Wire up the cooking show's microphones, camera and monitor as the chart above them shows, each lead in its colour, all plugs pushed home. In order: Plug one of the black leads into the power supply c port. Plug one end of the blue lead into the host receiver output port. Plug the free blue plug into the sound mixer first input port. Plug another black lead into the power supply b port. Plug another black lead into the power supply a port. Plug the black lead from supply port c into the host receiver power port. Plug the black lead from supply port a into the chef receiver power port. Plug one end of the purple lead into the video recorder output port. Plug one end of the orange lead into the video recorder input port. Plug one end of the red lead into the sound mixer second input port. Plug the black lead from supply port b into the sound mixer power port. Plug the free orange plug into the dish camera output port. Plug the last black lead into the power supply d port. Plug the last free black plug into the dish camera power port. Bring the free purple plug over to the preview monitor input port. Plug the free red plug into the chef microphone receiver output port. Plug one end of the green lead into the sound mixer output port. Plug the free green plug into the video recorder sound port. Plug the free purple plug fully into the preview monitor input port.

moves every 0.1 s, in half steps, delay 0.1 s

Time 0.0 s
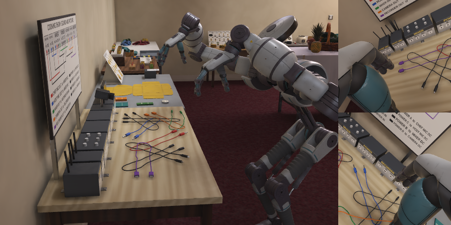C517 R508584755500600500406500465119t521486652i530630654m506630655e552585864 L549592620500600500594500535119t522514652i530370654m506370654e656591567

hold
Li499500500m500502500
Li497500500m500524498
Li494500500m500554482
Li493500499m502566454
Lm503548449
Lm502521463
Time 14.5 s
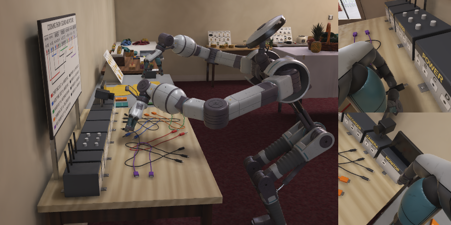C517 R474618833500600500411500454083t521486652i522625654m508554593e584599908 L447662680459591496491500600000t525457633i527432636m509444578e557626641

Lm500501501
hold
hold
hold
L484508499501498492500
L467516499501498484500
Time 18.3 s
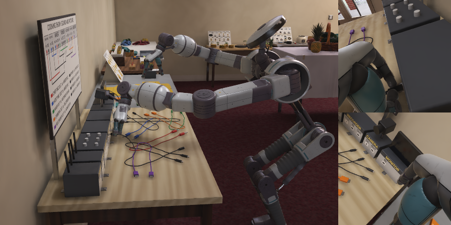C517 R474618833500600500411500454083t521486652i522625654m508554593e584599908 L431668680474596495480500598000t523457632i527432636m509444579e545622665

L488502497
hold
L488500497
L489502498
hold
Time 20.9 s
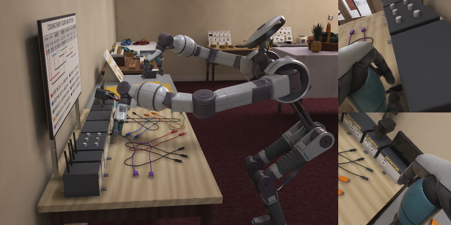C517 R474618833500600500411500454083t521486652i522625654m508554593e584599908 L431668680474597495480500598007t524462633i526422635m509447588e545622665

Lm500499504
hold
hold
R495510506497506500500t500502501i499498501 L506482501
R488522511496514498500t500505501i499494500 L514462502e504482482
R481534519492522496500t500508501i500491500 L528442502e510476466
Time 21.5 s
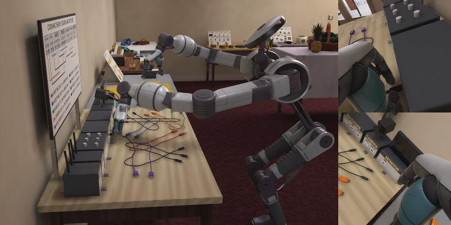C517 R473619833500600500411500455083t521486652i522625654m508554593e584600908 L431667680474597495480500598006t524461633i526423635m509446593e545621664

R478542524489528495500t500511501i500490500 L540434501500504500500e515476452
R474548529488532497500t500512501i500490500 L547434493500514497500e525482435
R471548528489532498500i500490500 L548434485501526494500e531478423
R471548528489534498500t500505498i500490496 L544446478501532494500e536480420
R473546527487534499500t500506499i501490490 L537458476501536494500
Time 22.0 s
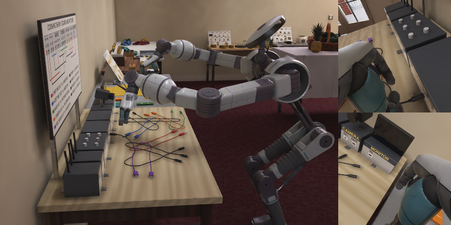C517 R467629839503599490402501478059t522502654i521609655m508554593e586603909 L441651679474597497490500599005t524461633i526423635m509446593e550616650

R474548529487534499500t500508500i502490486 L531468475501538492500
R472546530487534502500t500508498i503491485 L531470475501540494500
R473546527487534502500t500510492i502491490 L531472475501538494500
R473548527488534504500t502512484i502491496 L533476474501538494500
R474552526490534503500t502511482i501492499 L531478475501538494500e545484440
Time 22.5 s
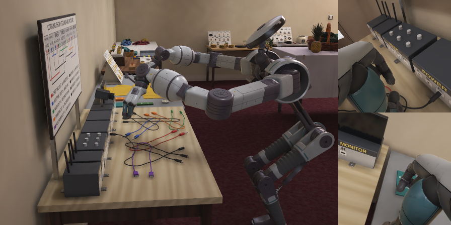C517 R460641846498597478400500509039t522513651i525591636m508554593e587607910 L450642673479598504523501597005t524461633i526423635m509446593e560613632

R476558528490534503500t502509488 L531482475498538494500
R478560524489530505500t500508495 L532480476498538494500
R481558521491526504500t500505500 L532482476499538496500
R485546516494520505500t500501501i501495498m500500498 L531482475499538496500
R490532510497514502500t500500499i500499500m500501500 L531484475499538496500
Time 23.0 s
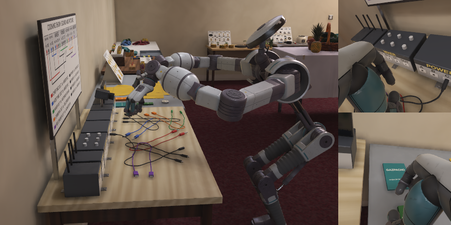C517 R454655852489595470407500536020t524529634i526584635m508554593e588612910 L459637667486599508555501584005t524461633i526423635m509446593e572610618

R496516505t500503499m500500501 L531482475498538497500e550486454
R498506501t500506497i500497499m501500500e500496500 L532482476498538497500
Rt501512496i502490496m500499496e500494500 L532480476498538497500
Rt500501500i500502500m499500500 L531480475498538497500
Rt500498502m500500501 L531484475498538497500
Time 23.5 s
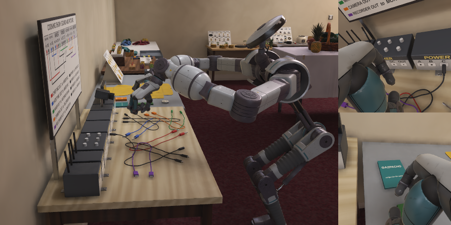C517 R452660853486594469409500542011t524535632i526578633m509554592e588612910 L467632661492599509580501560005t524461633i526423635m509446593e584607607

R500500500 L531484478498538497500
L531482478498538497500
L532480476496538498500
L532482476497538500500
L532482476497538500500
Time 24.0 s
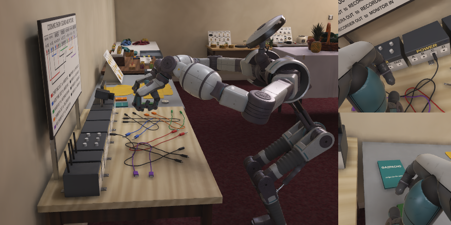C517 R452660853486594469409500542015t524533634i526583635m509554592e588612910 L476627655497600506595501530005t524461633i526423635m509446593e596606599

L532482476496538498500
L531480478496538498500
L531478478497538500500
L531480478497538500500e533490484
L531480478497534500500
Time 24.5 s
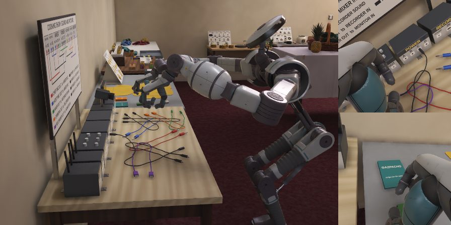C517 R452660853486594469409500542015t524533634i526583635m509554592e588612910 L484622649499600503600501496005t524461633i526423635m509446593e606605593

L526482481497530500500
L519486486499522498500
L513492491499516498500
L506496495
hold
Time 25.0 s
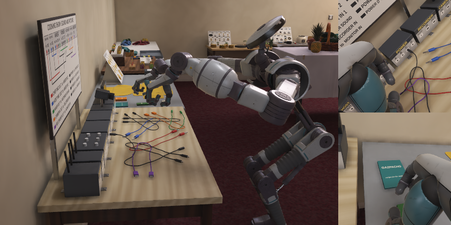C517 R452660853486594469409500542015t524533634i526583635m509554592e588613910 L490618645500600500596500472005t524461633i526423635m509446593e611604591

hold
hold
B500501500
B500503500
B500505500
B500507500
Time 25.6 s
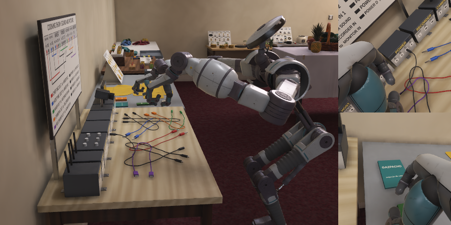C517 R452660853486594469409500542015t524533634i526583635m509554592e588613910 L490618644500600500596500471005t524461633i526423635m509446593e612604590

B500509500
B500511500
B500513500
B500514500
B500516500
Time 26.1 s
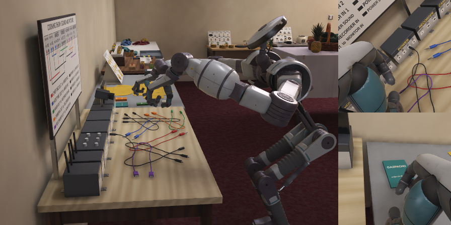C517 R453660847486594469409500542015t524533634i526583635m509554592e588613905 L491618638500600500596500471005t524461633i526423635m509446593e612604585

B500518500
B500521500
B500522500
B500524500
B500526500
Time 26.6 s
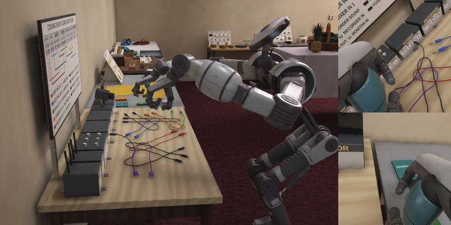C517 R453660837486594469409500542015t524533634i526583635m509554592e589613895 L492618628500600500596500471005t524461633i526423635m509446593e613604576

B500527500
B500528500
B500530500
B500532500
B500533500
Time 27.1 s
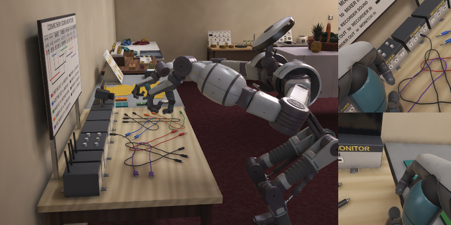C517 R455660823486594469409500542015t524533634i526583635m509554592e591613881 L493618614500600500596500471005t524461633i526423635m509446593e614604562

B500534500
B500536500
B501537500
B501538500
B500538500
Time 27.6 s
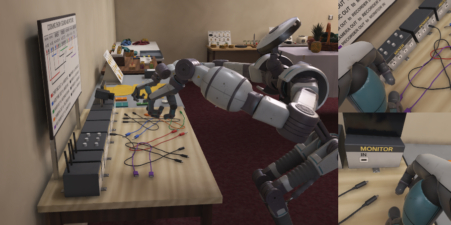C517 R456660804486594469409500542015t524533634i526583635m509554592e592613863 L495618595500600500596500471005t524461633i526423635m509446593e616604544

L500500500 B500539500
B500540500
B500541500
B500542499
B500542500
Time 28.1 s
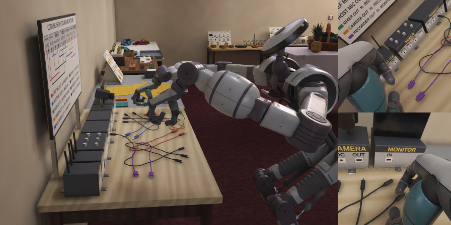C517 R458660784486594469409500542015t524533634i526583635m509554592e594613843 L496618575500600500596500471005t524461633i526423635m509446593e617604523

B500542500
B500542500
B500543500
B500543500
B500543500
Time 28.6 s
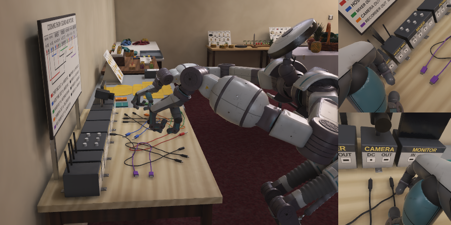C517 R460660762486594469409500542015t524533634i526583635m509554592e596613821 L498618553500600500596500471005t524461633i526423635m509446593e619604501

B500543500
B500543500
B500543500
B501542500
B501542500
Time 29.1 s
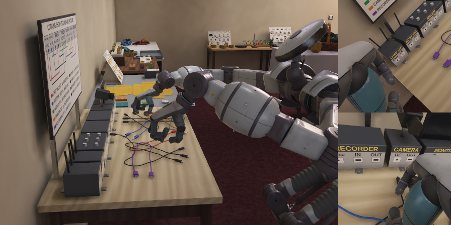C517 R462660740486594469409500542015t524533634i526583635m509554592e598613799 L500618531500600500596500471005t524461633i526423635m509446593e621604479

B500541500
B500540500
B500539500
B500539500
B500538500
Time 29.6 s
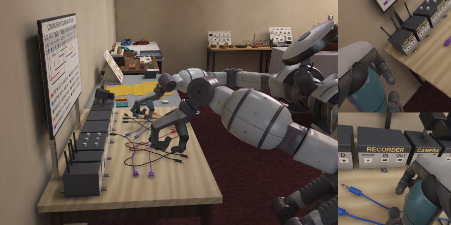C517 R464660719486594469409500542015t524533634i526583635m509554592e600613778 L502618510500600500596500471005t524461633i526423635m509446593e623604458

B500537500
B500536500
B500535499
B500534500
B500532500
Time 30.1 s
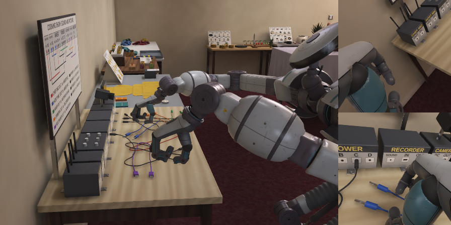C517 R466660701486594469409500542015t524533634i526583635m509554592e601613759 L504618492500600500596500471005t524461633i526423635m509446593e625604439

B500530500
B500529500
B500528500
B500526500
B500524500
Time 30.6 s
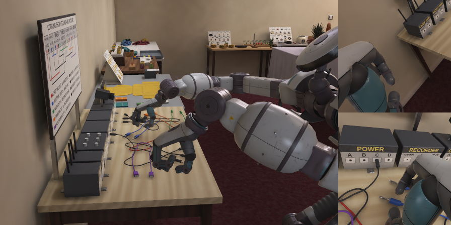C517 R467660685486594469409500542015t524533634i526583635m509554592e603613743 L505618476500600500596500471005t524461633i526423635m509446593e626604424

B500523500
B500521500
B500519500
B500517500
B500516500
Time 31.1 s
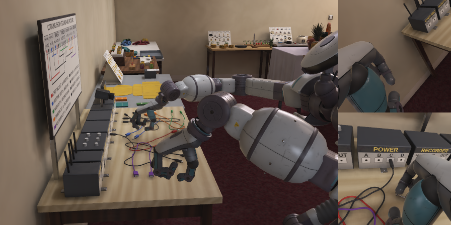C517 R468660674486594469409500542015t524533634i526583635m509554592e604613732 L506618465500600500596500471005t524461633i526423635m509446593e627604412

B500514500
B500511500
B500509500
B500507500
B500506500
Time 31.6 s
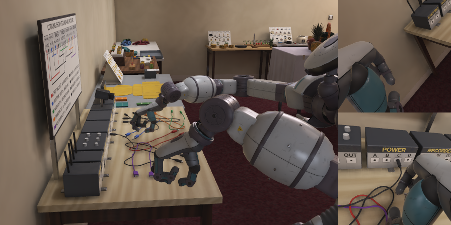C517 R468660668486594469409500542015t524533634i526583635m509554592e604613725 L507618459500600500596500471005t524461633i526423635m509446593e628604406

hold
hold
hold
hold
R498500521
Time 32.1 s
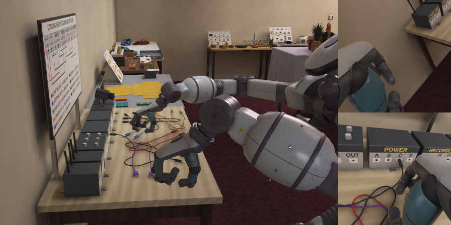C517 R469660667486594469409500542015t524533634i526583635m509554592e604613724 L507618458500600500596500471005t524461633i526423635m509446593e628604404

R496500542
R495500568
R493502586
R493500599
R494502601
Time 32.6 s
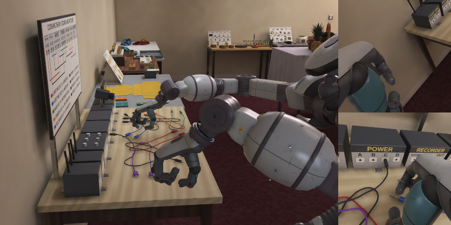C517 R467660682486594469409500542015t524533634i526583635m509554592e608613726 L507618458500600500596500471005t524461633i526423635m509446593e628604404

R494500594
R494500581
R496500560
R498500541
R498500521
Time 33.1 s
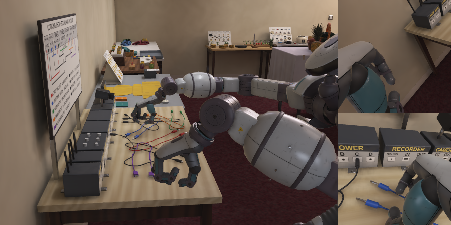C517 R466660703486594469409500542015t524533634i526583635m509554592e611612727 L507618458500600500596500471005t524461633i526423635m509446593e628604404

Re501490502
hold
hold
hold
R495512486
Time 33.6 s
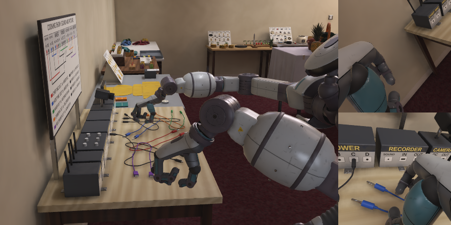C517 R466660704486594469409500542015t524533634i526583635m509554592e612611728 L507618458500600500596500471005t524461633i526423635m509446593e628604404

R489524471500498500500
R484534457
R482538454498498501500
R483540456498496501500
R485538466
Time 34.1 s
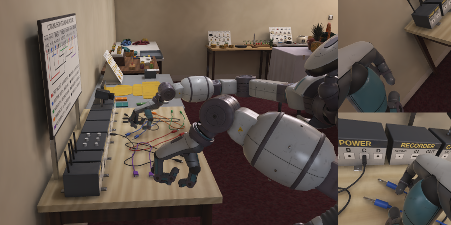C517 R462667696486594468408500540015t524533634i526583635m509554592e608614726 L507618458500600500596500471005t524461633i526423635m509446593e628604404

R491534477
R495532489
R499528498
R500524500
R502514499
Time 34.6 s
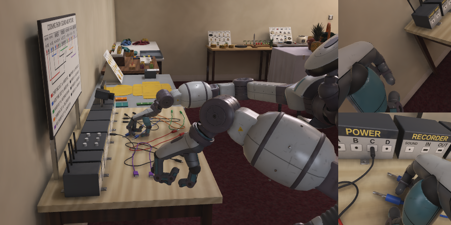C517 R461675692486594468408500539015t524533634i526583635m509554592e605617724 L507618458500600500596500471005t524461633i526423635m509446593e628604404

hold
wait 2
Rt500503500i500497500
Rt500505500i500496500
Ri500496500
Ri501496500
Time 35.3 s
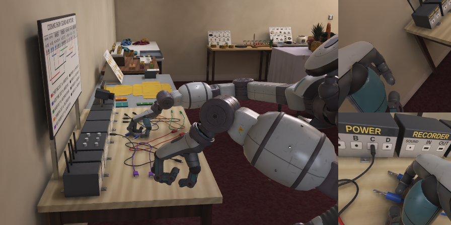C517 R461676692486594468408500539010t525537633i526580635m509554592e605617724 L507618458500600500596500471005t524461633i526423635m509446593e628604404

Ri500496500
Ri500496500
Rt499502500i500496500
Rt499503500i500496500
Ri500496501
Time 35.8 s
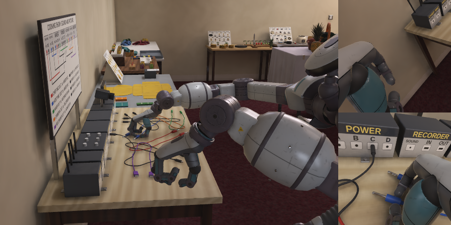C517 R461676691486594468408500539004t524539633i527575635m509554592e605617724 L507618458500600500596500471005t524461633i526423635m509446593e628604404

Rt500503501i501496501
Rt500502499i500498499
Rt501509496i502491495m500500497
Rt502516491i503485490m500499496
Rt502517492i503484491
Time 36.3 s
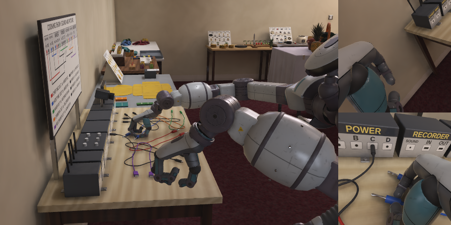C517 R461676692486594468408500539000t524542632i527571635m509554591e605617724 L507618458500600500596500471005t524461633i526423635m509446593e628604404

R500498500t502514494i503487493m500500496
R500490500t501509497i501491496m500500496
R498478501t501508497i501492497m500500496
R498466501m500500496
R500458500m500500496
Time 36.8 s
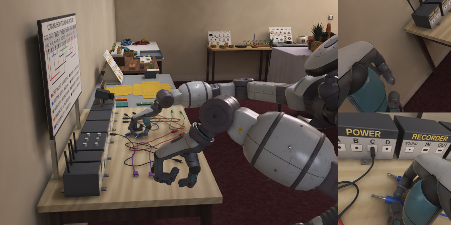C517 R461674692486594468408500539000t524543633i527571635m509554585e605617724 L507618458500600500596500471005t524461633i526423635m509446593e628604404

R500452500
R500462500m500501497
R500480500
hold
Rm500501498
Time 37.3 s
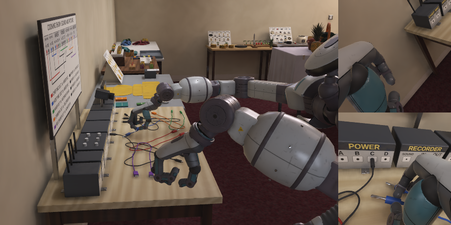C517 R461665691486594468408500539000t524543633i528571635m509555580e605615724 L507618458500600500596500471005t524461633i526423635m509446593e628604404

hold
hold
R500490490500502500500
R500476476500506500500
R499458454500512500500t502509496i501491495
R499442434500518500500t502508497i501492496
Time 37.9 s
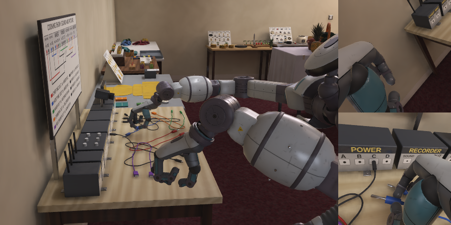C517 R461662688485594468409500542000t524543633i527571635m509556578e605614724 L507618458500600500596500471005t524461633i526423635m509446593e628604404

R497436418500522500500t502509496i501491495e474482484
R496440406500526500500t502511495i502489494e461480477
R498454398498528501500t503513494i503487493e453490470
R498470392498528501500t503515493i503486492e446498463
R498484388500530500500t503517492i503484491
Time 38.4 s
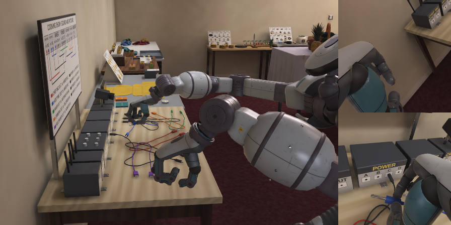C517 R460648666478593471421500561000t524543633i528570635m509556578e597611719 L507618458500600500596500471005t524461633i526423635m509446593e628604404

R498494385500530500500t503519490i502483489
R497498384500530500500
R498500385500532500500t504520490i503481489
R499500382500532500500
R499500382500530500500
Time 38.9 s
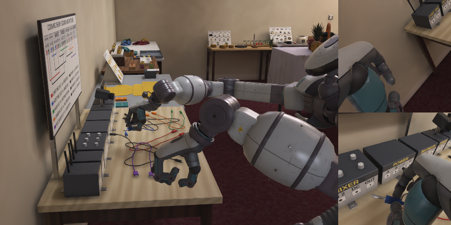C517 R459647638470593477440500580000t524543633i528570635m509556578e580612705 L507618458500600500596500471005t524461633i526423635m509446593e628604404

R497500384500530500500
R497502384500532500500e426498398
R497506384501532502500e430482393
R499514382501530502500e434454392
R498524388501530502500e441442392
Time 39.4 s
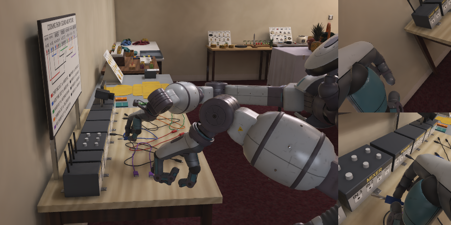C517 R458647609463592485464500593000t524543633i527570635m509556578e562612682 L507618458500600500596500471005t524461633i526423635m509446593e628604404

R498538395500530500500e449456389
R499546407500526500500e458472392
R498550420500522500500e467486400
R500542438500516500500e476486419
R500532456500512500500e485490442
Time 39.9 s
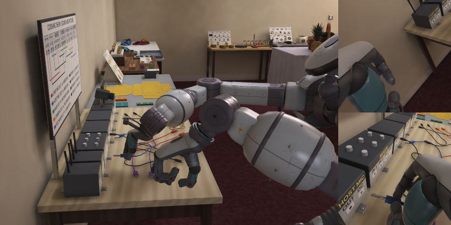C517 R457658585460592494487500599000t524543633i527570635m509556578e549603654 L507618458500600500596500471005t524461633i526423635m509446593e628604404

R500516476
R500508490500502500500t504518491i504483490
R500500500t503515493i503487493m500501499
Rt503511495i502491495
Rt502510496i501491496
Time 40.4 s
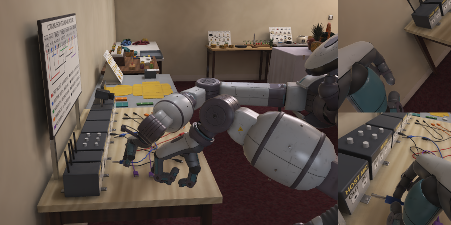C517 R457661581460591496491500600000t524543633i528570635m509556578e547602646 L507618458500600500596500471005t524461633i526423635m509446593e628604404

hold
Rt502510496m500499501
hold
hold
hold
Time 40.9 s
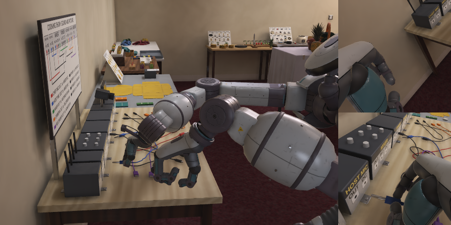C517 R457661580460591496491500600000t524543633i527571636m509556578e547602646 L507618458500600500596500471005t524461633i526423635m509446593e628604404

hold
hold
hold
hold
hold
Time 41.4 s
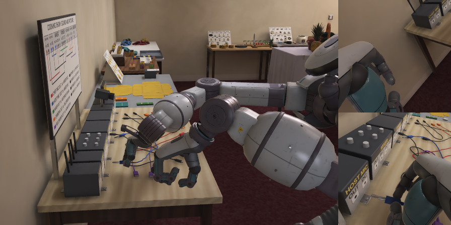C517 R457661580460591496491500600000t524543633i527571636m509556578e547602646 L507618458500600500596500471005t524461633i526423635m509446593e628604404

hold
hold
hold
hold
hold
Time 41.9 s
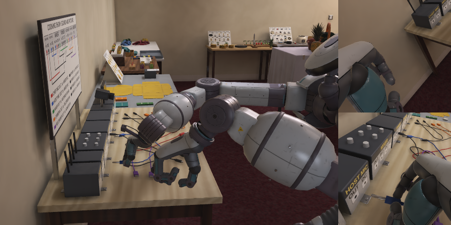C517 R457661580460591496491500600000t524543633i527571636m509556578e547602646 L507618458500600500596500471005t524461633i526423635m509446593e628604404

hold
hold
hold
hold
hold
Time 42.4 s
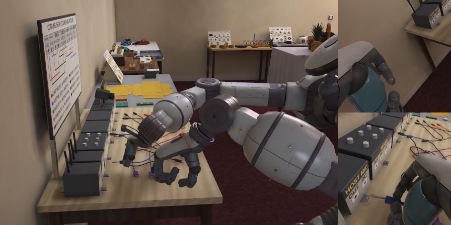C517 R457661580460591496491500600000t524543633i527571636m509556578e547602646 L507618458500600500596500471005t524461633i526423635m509446593e628604404

hold
R490508497499506496500
R482518496501512492500
R479524491501516487500
R477526492501516487500
R474520494501512492500
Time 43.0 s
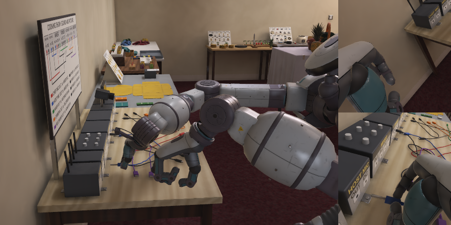C517 R455664580465594499498500600000t524543633i527571636m509556578e546604640 L507618458500600500596500471005t524461633i526423635m509446593e628604404

R475518496502506496500t503512495i502489494
R483510497500504500500t503514493i503487492
Rt503513494i503487493
Rt503509496i502491495
Rt502509496
